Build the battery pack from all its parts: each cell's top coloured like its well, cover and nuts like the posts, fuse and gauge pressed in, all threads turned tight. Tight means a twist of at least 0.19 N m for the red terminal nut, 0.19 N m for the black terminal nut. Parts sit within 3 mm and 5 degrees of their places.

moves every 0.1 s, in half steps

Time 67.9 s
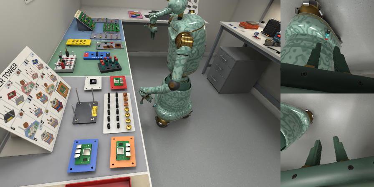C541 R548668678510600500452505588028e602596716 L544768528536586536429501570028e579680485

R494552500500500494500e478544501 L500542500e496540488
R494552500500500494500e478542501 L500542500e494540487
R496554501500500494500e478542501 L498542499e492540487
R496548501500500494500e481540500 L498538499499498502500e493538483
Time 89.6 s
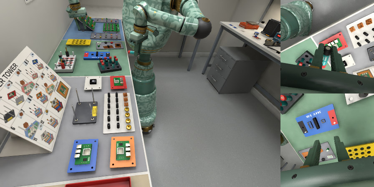C541 R405605533518598497402518494032e394555606 L500604451495600503446500416017e573557436

R567500420448480473500 L398490559510500514500
R567498420446480472500 L401494564509500516500
R567496420446480472500 L408496561507502515500e425526514
R568496422447480475500 L422498551506502513500
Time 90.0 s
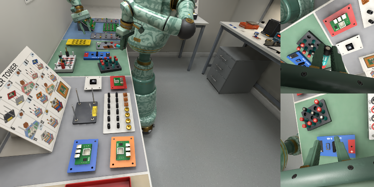C541 R419605516539586467409530471032e395560606 L479602463485598510445500416017e555560438

R568494422447480475500 L455500531
R568492422448480473500 L485500512503500503500
R567492424448480473500
R567492426448480473500
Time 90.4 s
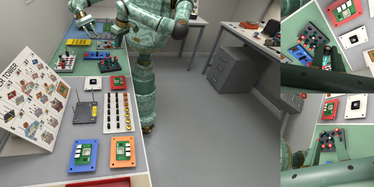C541 R432604500559561448421530447032e398575601 L473602467482598512445500416017e550562439

R563490429446480472500 L500498500
R563490431447480475500e553598447
R567490432447480475500
R567490437450482474500
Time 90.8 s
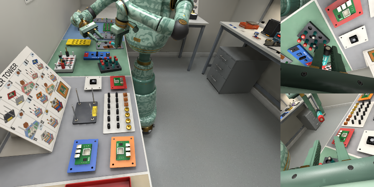C541 R446602486576527441436520426032e408595590 L473602467482598512445500416017e550562439

R566490447454482475500
R556490461460486481500
R533492478476492489500
R513496494
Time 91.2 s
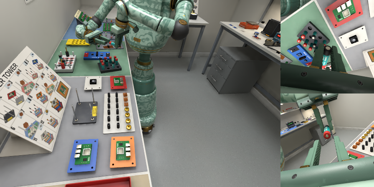C541 R457600477584500446446507416032e418605579 L473602467482598512445500416017e550562439

hold
hold
R516498491500502500500
R531496479
